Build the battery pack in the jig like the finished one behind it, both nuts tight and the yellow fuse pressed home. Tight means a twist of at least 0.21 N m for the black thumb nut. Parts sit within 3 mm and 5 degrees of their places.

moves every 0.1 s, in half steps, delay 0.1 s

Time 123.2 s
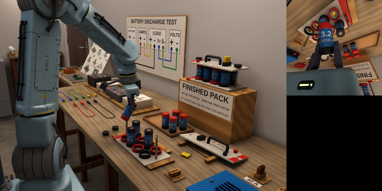C516 R490578472512599502478501598031e438487420

R534504447503544467500
R534508447498546468500
R534510447494546468500
R535514444493548467500
R538526437490550466500e487506549
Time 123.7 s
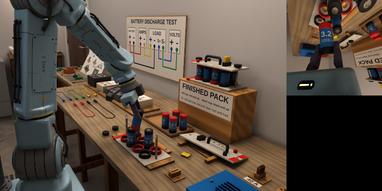C516 R500580458539591491521501598031e438486411

R534540442489546469500
R518554465491530479500
R506558484495514492500
R503546493
R500528500
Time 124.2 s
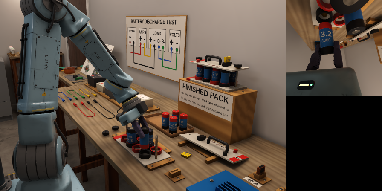C516 R506593448551582472547501588031e434490431

hold
R498502501
hold
R500500500
R500502500
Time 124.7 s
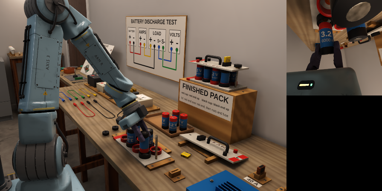C516 R505596448551582472547501588031e434491436

R502504499
R502506499
R502510499
R500510500
R500510500
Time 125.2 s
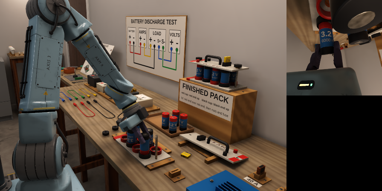C516 R506598447551582472547501588031e434492438

R500510500
R500512500
R500510500
hold
hold
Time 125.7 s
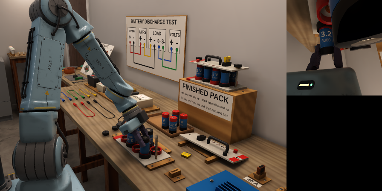C516 R506600447551582472547501588031e434494442

hold
R501500502502500499510
R502498503502500499507
R502498503
hold
hold
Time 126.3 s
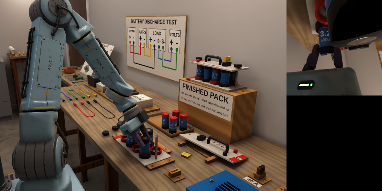C516 R506600448551582473547500588038e434494442

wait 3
R500490500
R500478500
R501462502
R503450508501498502500
R514454529504496509500
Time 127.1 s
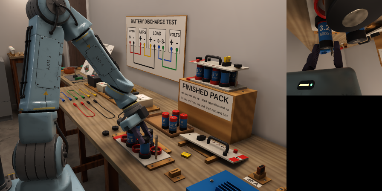C516 R506596448551582473547500588038e434492436

R529468555508492516503
R542488575510490522500
R548500585513488527500
R551506593512486530500
R553508599514484532500
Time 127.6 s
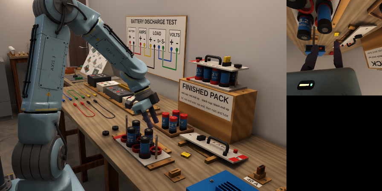C516 R514589464538591483541500591041e442492435

R556510604515484533500
R561510608513484535500
R554510601510484534503
R544512586510486529500
R534512559507490522500
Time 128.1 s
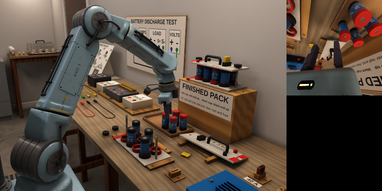C516 R529591491510599496527501596043e465504450

R518510531
R505510511502498503500
R499506503
R502504499
hold
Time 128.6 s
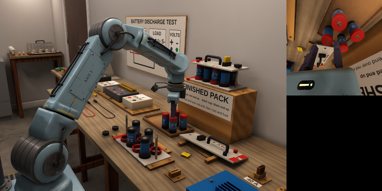C516 R534593500500600500523500597044e473511454

hold
R500512500
R500524500
R500536500
R499540498
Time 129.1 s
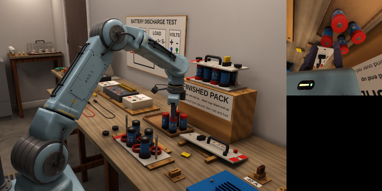C516 R534596500500600500523500597044e474512455

R501532497
R499520496499500498482
R498508494
R498502497500500500500
hold
